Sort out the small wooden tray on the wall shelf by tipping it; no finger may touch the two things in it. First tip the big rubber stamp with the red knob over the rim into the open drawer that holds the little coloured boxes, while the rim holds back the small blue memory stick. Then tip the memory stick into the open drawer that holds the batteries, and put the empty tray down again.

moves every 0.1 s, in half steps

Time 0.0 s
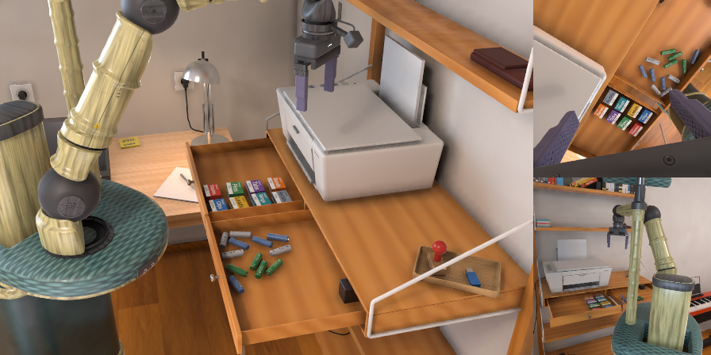C530 R527613528500600500448499415110e452559506

R500500500500500500487
R501500498
R505502497500500498482
R518510488499498496500
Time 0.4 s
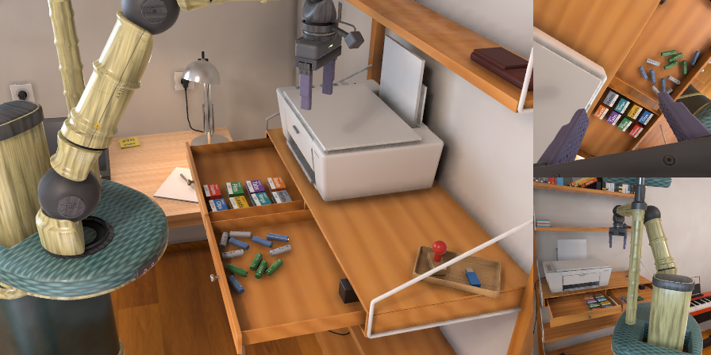C530 R528614527501600499448500415084e452559505

R532520478497498495487
R546534468496496491500
R559550461494496485488
R562560458491494481500
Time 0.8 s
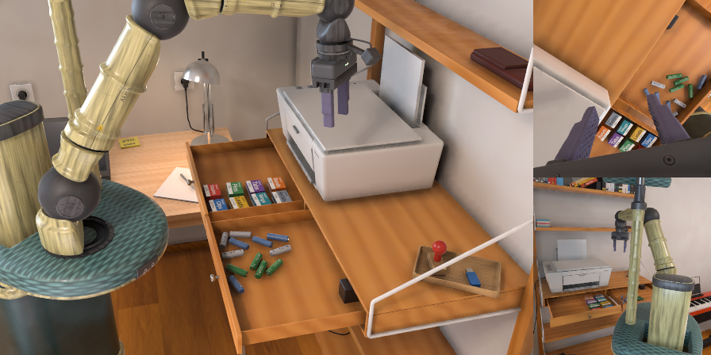C530 R539623520509599496450501413059e456562505

R562568458489492478487
R562572458488492476500
R562574460490492476487
R562574460490492476500
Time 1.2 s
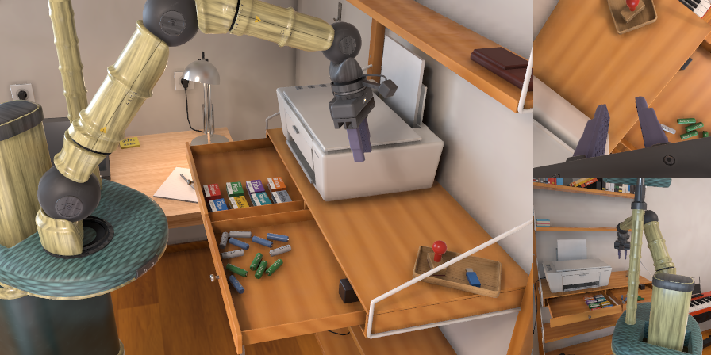C530 R553639511526596488456501410033e461564504

R562574458490492476487
R562574458490492476500
R562572460488492476500
R562568460489494478500
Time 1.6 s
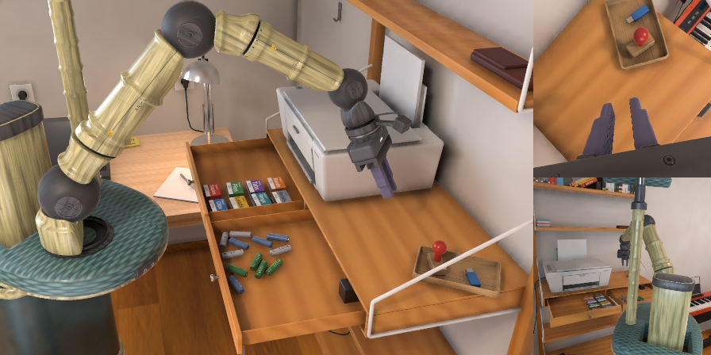C530 R566655501543589483462500408020e468570505

R560562461491494480500
R557548462494494483500
R549534465495496487500
R535520475
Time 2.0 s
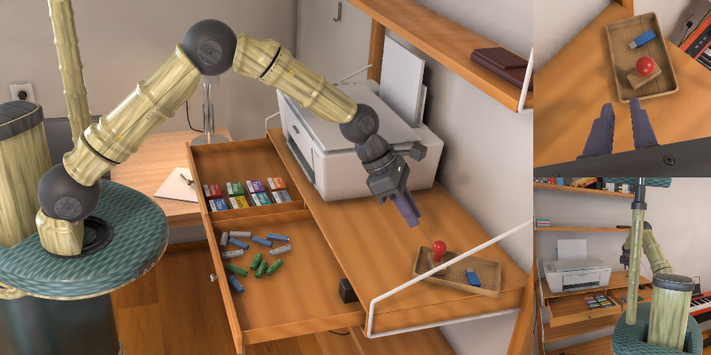C530 R578665493553583480465500406020e477578505

R518510489499498496500
R507502496
hold
hold
R500500500
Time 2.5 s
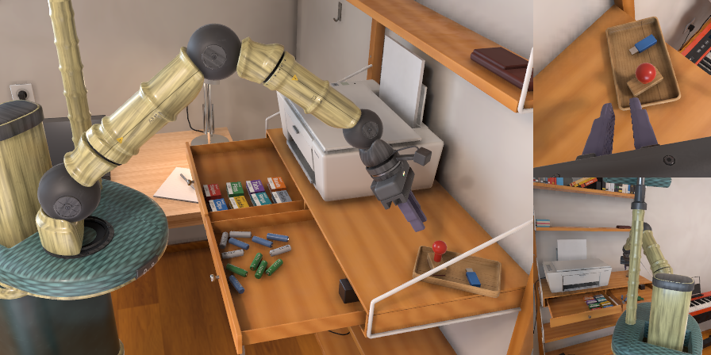C530 R579666492554582481466500406020e479580504

R506502501
R516508498
R537518493
R557530488500502500500
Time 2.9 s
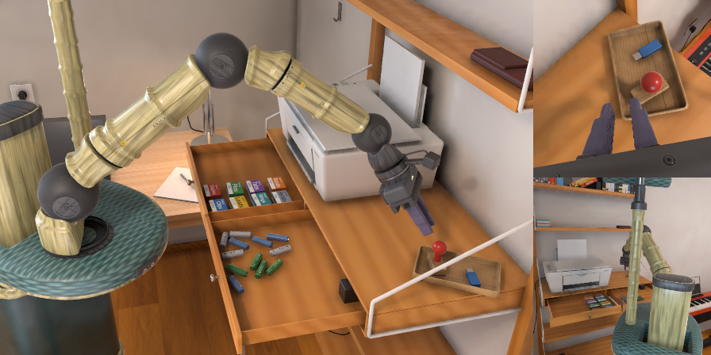C530 R585669491554582480466500406020e482584503

R569540486
R568544482
R555540483
R539532484
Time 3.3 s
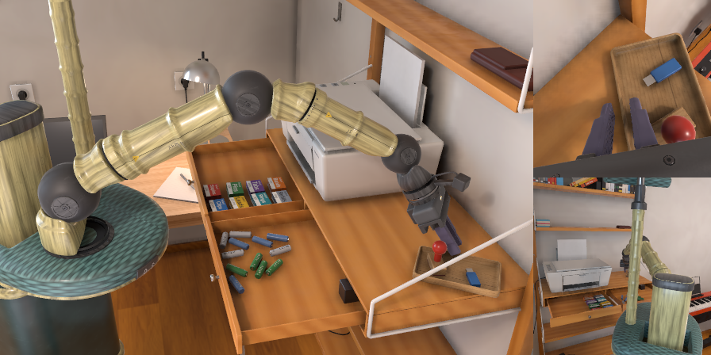C530 R599678488553582480465500406020e493599500

R522520490
R508510498
hold
hold
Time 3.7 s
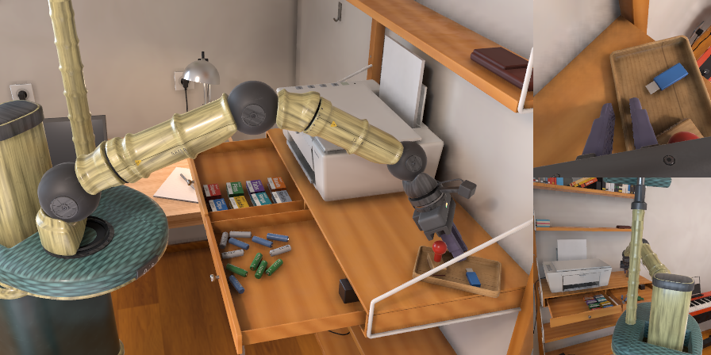C530 R601680487553582480465500406020e496604498

hold
R498498500500500500480
R500500500
R500500502
